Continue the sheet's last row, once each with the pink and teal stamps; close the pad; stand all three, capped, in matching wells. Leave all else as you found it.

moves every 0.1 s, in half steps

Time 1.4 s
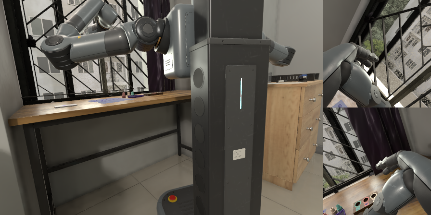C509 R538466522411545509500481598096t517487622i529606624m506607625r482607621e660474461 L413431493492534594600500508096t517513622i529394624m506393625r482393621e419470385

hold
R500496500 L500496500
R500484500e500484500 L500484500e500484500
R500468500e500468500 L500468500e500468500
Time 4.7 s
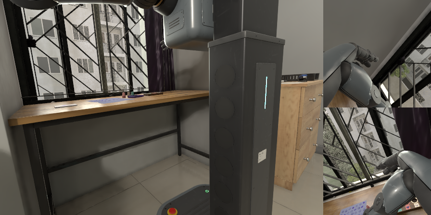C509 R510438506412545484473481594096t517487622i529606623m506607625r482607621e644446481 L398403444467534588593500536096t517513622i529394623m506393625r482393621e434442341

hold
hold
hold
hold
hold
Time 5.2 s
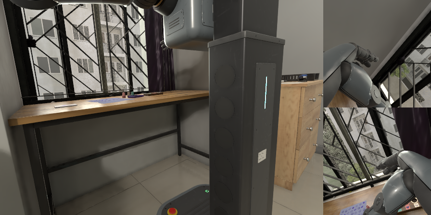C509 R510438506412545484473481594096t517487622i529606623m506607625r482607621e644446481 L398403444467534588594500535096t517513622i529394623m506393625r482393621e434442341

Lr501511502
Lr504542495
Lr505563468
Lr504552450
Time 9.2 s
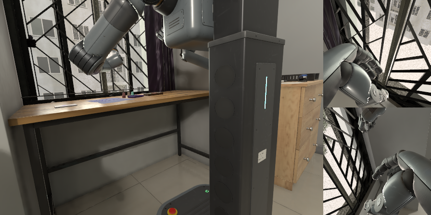C509 R505417520454435561420501441028t517516624i526577625m506544575r487540567e610491463 L412428501434425505474516405033t517478624i526429625m506429625r487460567e439475387

R485534549429482517500 L503548512532524446500
R483540547429482517500 L501552512530522446500
R481548545429484515500 L499560512528518444500
R477554542429484511500 L499564512526516444500
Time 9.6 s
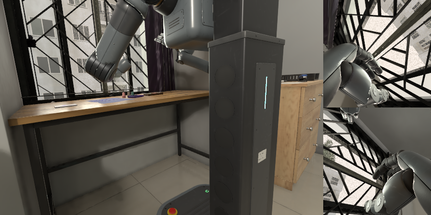C509 R501428531450469581430459441028t517516624i526577625m506544575r487540567e606493463 L411442504409458504474549417033t517478624i526429625m506429625r487460567e448482393

R475560538431484511500 L499566514524514442500
R474564532430484509500 L499570516522514442500
R472570528428484507500 L499574518520512440500
R470574524428486505500 L499578520520508439500
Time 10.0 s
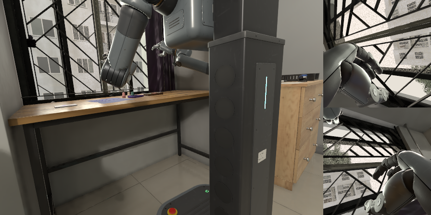C509 R494444539440511579440428464028t517516624i526577625m506544575r487540567e605492466 L410459508400501510494570429033t517478624i526429625m506429625r487460567e459488397

R471578520428488501500 L503582522518508439500
R475582514428490499500 L510584525516508437500e546514523
R476586508428490497500 L514584529514506435500e522504523
R478584500427492495500 L520582533512504435500e502494524
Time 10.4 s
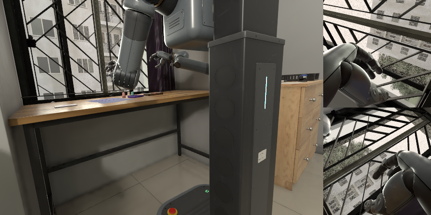C509 R488464540434550556441419503028t517516624i526577625m506544575r487540567e607489472 L413479514413545517526573437033t517478624i526429625m506429625r487460567e468491402

R480582493427492493500 L524586534509504433500e494490522
R485576487429494491500 L533584536507506429500e487486521
R489572483431496489500 L543580537505506427500e483484521
R493566478433496489500 L544566533501506432500e486484523
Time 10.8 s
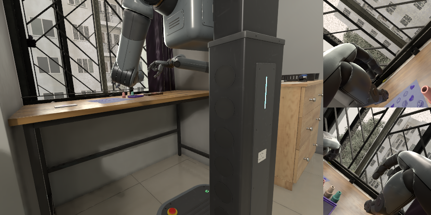C509 R484482536437575519435435540028t517516624i526577625m506544575r487540567e609483480 L423499523448582524558554439033t517478624i526429625m506429625r487460567e465488407

R496558476433496489500 L540552525498504440500e492488523
R502548474435496486500 L527532516497502454500e495490520
R506540472437498484500 L513510507496498470500e495490514
R514534471437500482500 L504498502497498484500e495492510
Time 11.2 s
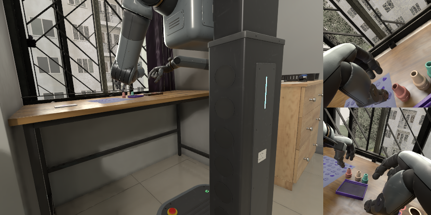C509 R485492530444581483429464561028t517516624i526577625m506544575r487540567e610477487 L428505526473594522570535437033t517478624i526429625m506429625r487460567e463486411

R524532472439502480500 L500496500
R528526476444500478500
R531518478452498477500
R527510482463498482500
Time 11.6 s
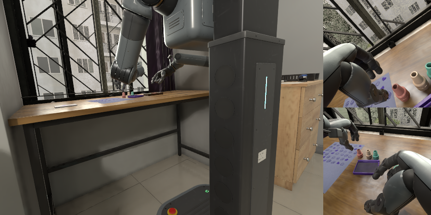C509 R492498523458574447427507568028t517516624i526577625m506544575r487540567e611472491 L428505526476595521571532437033t517478624i526429625m506429625r487460567e463485412

R521504487475500488500 L500500500
R514502493485500491500
hold
R500500500
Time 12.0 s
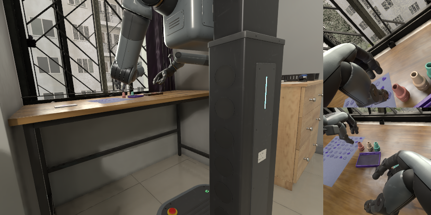C509 R494498521462571440428517567028t517516624i526577625m506544575r487540567e611471492 L428505526476595521571532437033t517478624i526429625m506429625r487460567e463485412

hold
Lt500497500i500502500m500501500
L508510505t500493500i499506500m500505500
L523524514t500493500e505498508
L525534516t500494500i499506500m500505500e494494506
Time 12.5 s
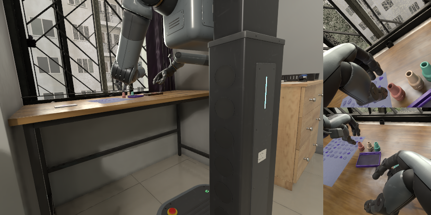C509 R494498521462571440428517567028t517516624i526577625m506544575r487540567e611471493 L431507527476595521571532437023t517473624i525433625m506432625r487460567e464485413

L517536513t500494500i499506500m500505500e492494503
R500500500 L506530506t500495500i499506500m500505500e498498500
L500516500t500494500i499507500m500505500
L500506498t500494500i499507500m500505500
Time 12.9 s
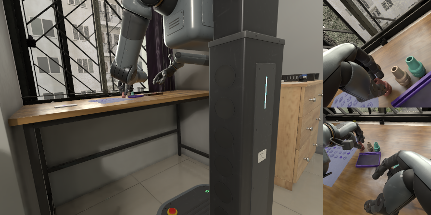C509 R494498521462571440428517567028t517516624i526577625m506544575r487540567e611471493 L433513529476595522571533437012t517467624i525440625m506437625r487460567e463484413

Lt500498499i500502499m500501499
Lt501489496i500506497m500505497r500500499
Lt502481492i499509495m500509495r500500497
Lt502479492i499510496m500510496
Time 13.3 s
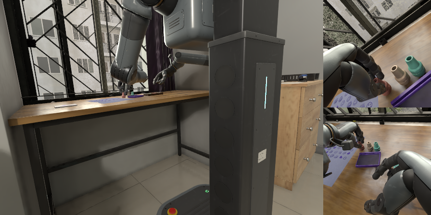C509 R494499521462571440428517567028t517516624i526577625m506544575r487540567e611471493 L433513529476595521571532437008t517465623i524442624m506438624r487460566e463485413

Lt502484495i499508498m500509497r500500497
Lt502485495r500500497
Lr500500497
L500482500t502483494i499509497m500510496r500500497
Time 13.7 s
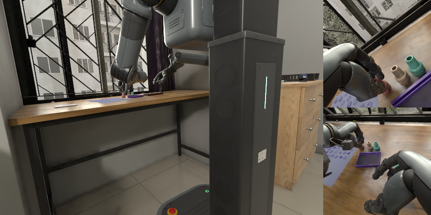C509 R494498521462571440428517567028t517516624i526577625m506544575r487540567e611471492 L433513529476595521571532437007t517464623i524442625m506438625r487460562e463485413

L502454500502500500500t502481493i499510496m500511495r500500497
L524440492506500496500t502483494i499508497m500510496
L557448480509500491500t502485494i499507497m500509496r500499497
L580466472513502487500t502484494e518522471
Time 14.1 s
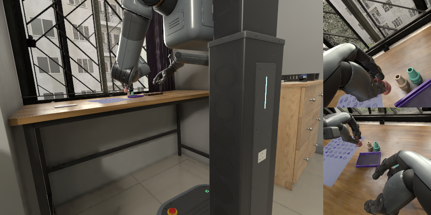C509 R494499521462571440428517567028t517516624i526577625m506544575r487540567e611471493 L439503527479594525572532438007t517464623i524444625m506438624r487459558e464486412

L594486470515504483500t502481493i499508497m500510496e510520463
L600500467515504483500t503479492i499509496m500511495r500499499e513522461
L600504467515502483500t503478491r500498499e527526460
L600502467515502481500e529524462
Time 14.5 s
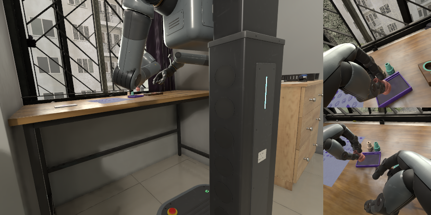C509 R494499521462571440427517567028t517516624i526577625m506544575r487540567e611471493 L463501520493592538575530441006t517464623i524444624m506439624r486457556e468491403

L600500467515502481500e514514463
L594502468515504483500e514512465
L588504470513504483500e526516466
R504504502 L576502475511502485500e528514472
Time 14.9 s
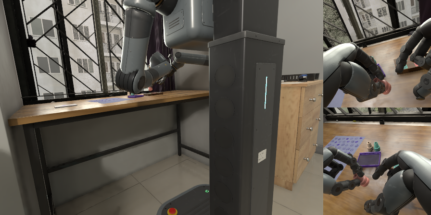C509 R494499521462571440427517567028t517516624i526577625m506544575r487540567e611471492 L484501513506588548577526442006t517464623i524444624m506439624r486457556e473495395

R515508507 L559500482509502489500e513508481
R517508509 L535502490506502494500e497502490
R508504505 L514502495
hold
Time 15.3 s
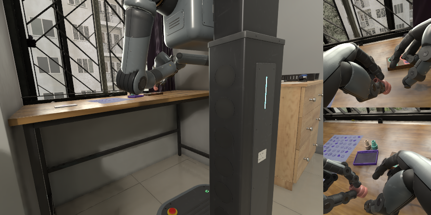C509 R497500523462571440428517567028t517516624i526577625m506544575r487540567e613471492 L490501511509586551578525443006t517464623i524444624m506439624r486457556e474496392

hold
R496502496502500500500t500502500
R483514485508500495500t500506500i500496500
R470526472513500491500t500506500 Lt502479492
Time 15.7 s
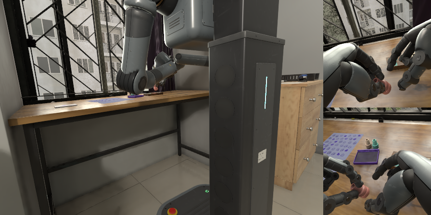C509 R495502521464574443428516567024t517519624i526575625m506544575r487540567e612471492 L490501511509586551578525443006t517464623i524444624m506439624r486457556e474496392

R472530470512500493500t500505500i500496500
R482528475t500504500i500496500
R491520485t500504500i500496500
R495512492t500504500i500496500
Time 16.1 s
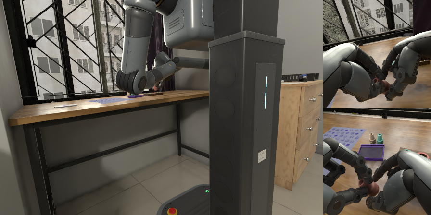C509 R491507516465577446428515568016t517524624i526570625m506544575r487540567e609474491 L490501511509586551578525443006t516464623i524444624m506439624r486457556e474496392

R500504498t500504500i500496500
Rt500504500i500496500
R500500500t500504500i500496500
Rt500501500i500501500
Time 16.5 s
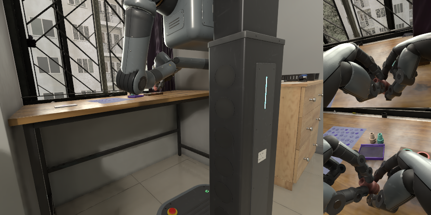C509 R491508516465576446428515568011t517527624i525567625m506544575r487540567e609474490 L490501511509586551578525443006t516464623i524444624m506439624r486457556e474496392

Rt500507498i499493498m500500499r500500499
Rt501515495i499485495m500500497r500500497
Rt502521493i498479493
Rm500500497r500500497
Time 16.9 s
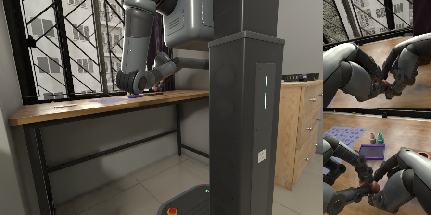C509 R491508516465576446428515568008t516530623i525565624m506544572r487540564e609474490 L490501511509586551578525443006t516464623i524444624m506439624r486457556e474496392

Rt503520494i498480493m500500497r500500497
Rt504520494m500500497r500500497
Rm500500497r500500497 L498496498
Rm500500497r500500497 L496492496
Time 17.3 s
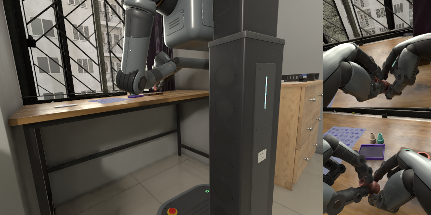C509 R491508516465576446428515568008t516530623i525565624m506544569r487540560e609474490 L490501511510586551578525443006t516464623i524444624m506439624r486457556e474496392

R500500500 L496488494
Rm500500497r500501498 L496488494
L496486494
Rm500500497r500501498 L496484494
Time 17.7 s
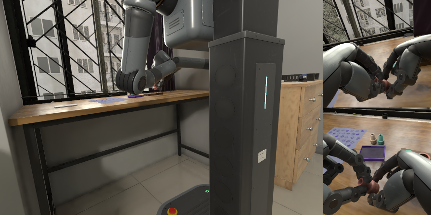C509 R490507516465576446428515568009t517529623i525565624m506544565r487541558e609474490 L490500510510586550578525442006t517463623i524444624m506438625r486457556e474496392

L496484494
L495486492t503481492i499508497m500513494
Rt505520493m500501499r500501499 L497488492t502487496i500504499m500510496
L496486494
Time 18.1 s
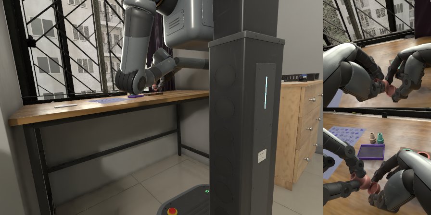C509 R491508516465576446428515568008t515530623i525565624m506544564r487542557e609474490 L489497509510586551578525443006t517463623i524444624m506438625r486457556e474496391

L496484494
L495484492i500505498
Rt506519494 L498490494
hold
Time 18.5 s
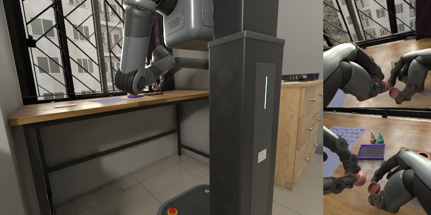C509 R491508516465576446428515568008t515530623i525565625m506545563r486542556e609474490 L488494507509586551578525443006t517463623i524444624m506438625r486457556e473496391

hold
hold
hold
R500520500 L473506516488500505500
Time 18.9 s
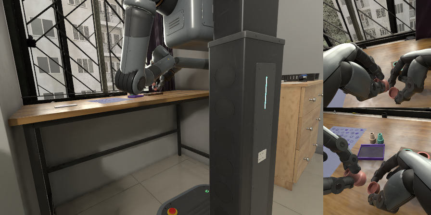C509 R491508516465577446428515568009t516530623i525565625m506545563r486542556e609474490 L487494508509586550578525442006t517463623i524444624m506438625r486457556e473496391

R502540500 L446514534476500508500e477484548
R502548500498500500500 L429518545471500510500t501485494m500510495e470476562
R502546500 L421520549467500512500i500506498m500511495e471468568
R502538500498500502500 L419520550467500512500t502482493i500507498m500512494e473462572
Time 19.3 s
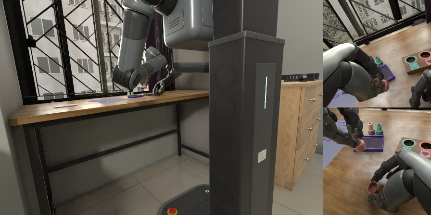C509 R491518516465576445428516568009t516530623i525565625m506545563r486542556e609477488 L471499517502596528576517437006t517463623i524444624m506438624r486457556e468491404

R500526498 L417520548467500512500t502480492i499508497e473458572
R500514498 L419524548467500512500
L427532545471500512500m500512494
L452542529480500507500
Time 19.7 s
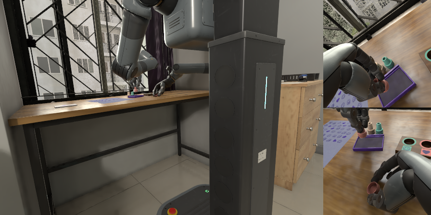C509 R491519516464575445428514568009t517529623i525564624m506545563r486542556e608477488 L457504525494600507574509434005t517463623i524445624m506439624r486457556e463481419

R502514498 L479548513492500505500e491488511
L494536504e490496499
L496518500t502483494i500505498m500511495
L500510500t501487495i500503499m500510496
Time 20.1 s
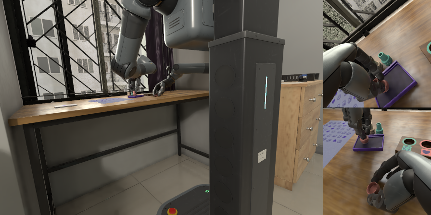C509 R491519516464575445428514568009t517529623i525564624m506545563r486542556e608477488 L454511526492600504574508434006t517463623i524444624m506439624r486457556e462480420

hold
Lt502486495i500504499
Lt502483494i500505498m500511495
L500506502t502481493i500507498m500512495
Lt502480492m500512494
R498502502500500500500
hold
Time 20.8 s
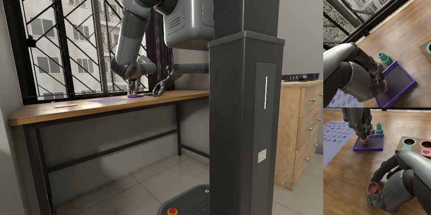C509 R491519516463575445428514568009t517529623i525564624m506545563r486542556e608477488 L454511527492600504574509434005t517463623i524445624m506439624r486457556e462480420

Rt504522493
R500502500
hold
hold
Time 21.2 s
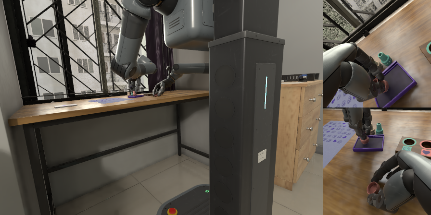C509 R491519516463575445428514568009t517529623i525564624m506545563r486542556e608477488 L454511527492600504574509434005t517463623i524445624m506439624r486457556e462480420

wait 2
Rt504520494 L500504500
Rt502510498i499491497 L500496500
Rt500499500i500501500 L498488498
L489476487t502484494i500505498m500511495
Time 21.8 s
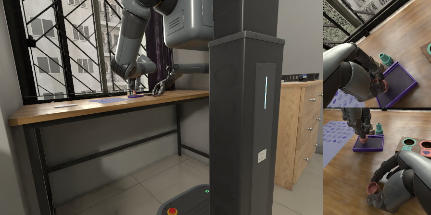C509 R491519517463575445428514568011t517527623i525565624m506545563r486542556e608477488 L453510526492600504574508433005t517463623i524444624m506439624r486457556e462480420

R500500500t500499500i500502500 L478472469t501487496i500503499m500510496
Rt500499500i500502500 L460484449
R500498500t500497500i500504500 L447496433
R504488502500500496500t500490500i501511501m500499505r500499504 L443500426t501484494i500505498
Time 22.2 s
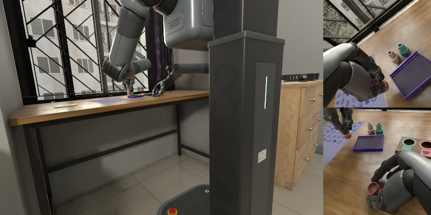C509 R491518516464575445428515568015t517525623i525568624m506545563r486542556e608477488 L444506514492600504574509434006t517464623i524444624m506438624r486457556e457483410

R508470505t500489500i501512501m500498507r500499505 L441500422t502483494i500506498m500511495e469510426
R515444517500502500500t500492500i500507500m500499508r500499505 L441500422498500500500t502481493m500512495e469506426
R520430531498506502500t500497500m500500506r500499506 L443502424e475504428
R532438554496516502500m500501504r500499505 L447502429t502480492i500507497m500513494e481500431
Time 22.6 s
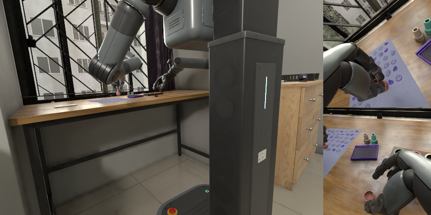C509 R494506522462575446430515570028t516515624i526577625m506543572r487541563e611474490 L431507497492600504574508433005t517463623i524444624m506438624r486457556e451484394

R543456573494524502500m500500503r500499504 L454502439t502481492
R547470579494526504500m500500502 L467510458
R543476575496526504500r500500501 L480518475t501487496i500503499m500510496
R534482560496520504500 L491514489
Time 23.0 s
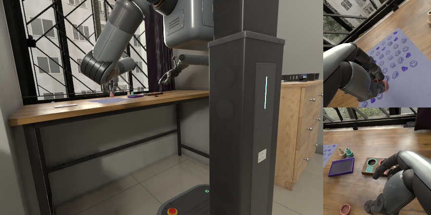C509 R504499538450572452445516582028t516516624i526577625m506544575r487540566e616470491 L425509489492600503574508433006t517463623i524444624m506438624r486457556e449484383

R525488540496514502500
R511494521
R502500506500502500500
R500500500
hold
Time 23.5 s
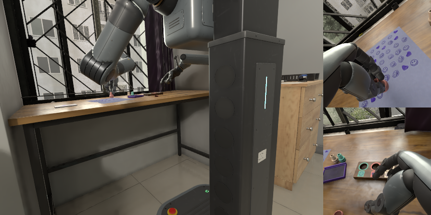C509 R506498542447571453448517584028t516516624i526577625m506544575r487540566e618469491 L425509489492600503574508433006t517464623i524444624m506438624r486457556e449484383

hold
L502508502500500496500
L504518502
L502520502500498498500
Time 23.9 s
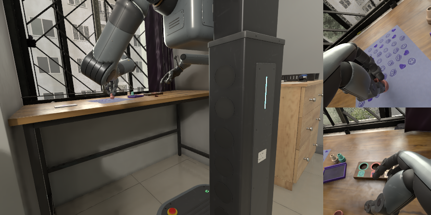C509 R506498542447571453448517584028t517516624i526577625m506544575r487540566e618469491 L425512489494600503575506434006t517464623i524444624m506438624r486457556e450485383

L500516500
L500514500
L502510500
L502508500t502486494m500511495
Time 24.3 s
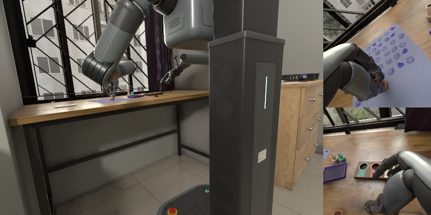C509 R506498542447571453448517584028t517516624i526577625m506544575r487540566e618469491 L425514489494600503575507434006t517463623i524444624m506438624r486457556e450485383

Lt502483494i500505498m500512495
L500506498t502481493i500506498m500513494
L500506498t502481492
L500504498i500506498
L500498498
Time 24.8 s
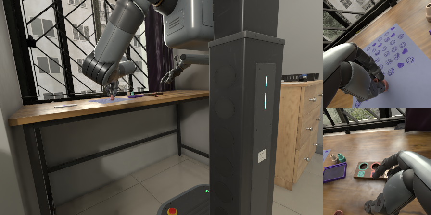C509 R506498542447571453448517584028t517516624i526577625m506544575r487540566e618469491 L425514489494600503575507434005t517463623i524444624m506438624r486457556e450485383

L500486500
L504462502t501484494i500505498m500512494
L516446505t501488496i500503499m500510496
L547458515504500502500
